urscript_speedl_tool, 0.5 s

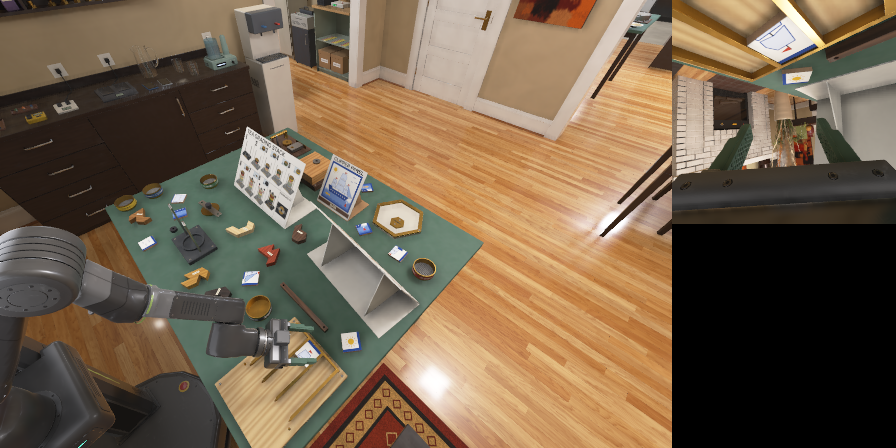R -80 788 277, 85 50 13, -14 -2 99, 74. Base. Camera 1728, -1 73 68, 100 1 0

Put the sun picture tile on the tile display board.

speedl(in_tool([-0.010, 0.012, 0.017, -0.24, 0.01, -1.32]), a=5)
rq_move(84)
set_base([0.000, 0.000, 0.000])
